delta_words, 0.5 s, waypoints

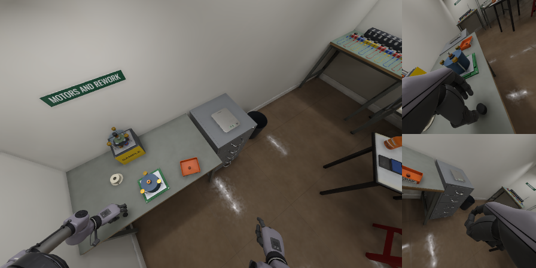R 261 773 -77, 0 100 -1, 31 0 95, 0, tips 32 78 94, 26 110 121, 5 41 64, -11 37 59, -27 36 54. L -469 956 6, 0 100 0, -64 0 -77, 33, tips 15 -23 125, 23 -71 125, 5 -71 125, -11 -40 66, -27 -38 60. Base. Camera 1019, 0 87 50, 100 0 0

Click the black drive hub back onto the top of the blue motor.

R right 0i500500500m500500500r500500500l500500500 L right 2 down 47 near 4 ccw 1 open 1t500500499i500499500r500500500l500500500 B500500500
